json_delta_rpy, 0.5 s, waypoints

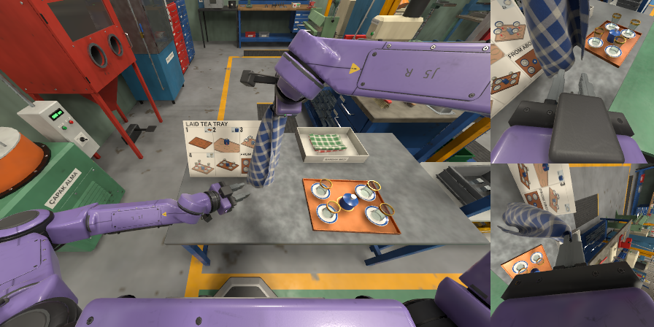R 542 -91 1300, 71 0 -71, 71 0 71, 3. L 442 8 1010, 53 -73 -42, -84 -52 -15, 30. Base. Head 0 50. Camera 128 0 1542, 64 0 -77, 0 -100 0

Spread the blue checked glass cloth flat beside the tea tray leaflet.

{"right": {"position": {"x": 7.9, "y": -4.6, "z": -14.5}, "rotation": {"roll": -0.1, "pitch": -0.1, "yaw": 0.0}, "grip": 0.05}, "left": {"position": {"x": -4.9, "y": -39.2, "z": -8.0}, "rotation": {"roll": -11.4, "pitch": 2.4, "yaw": 4.1}}, "base": {"forward": -0.1, "left": 0.0, "turn_left": 0.0}}
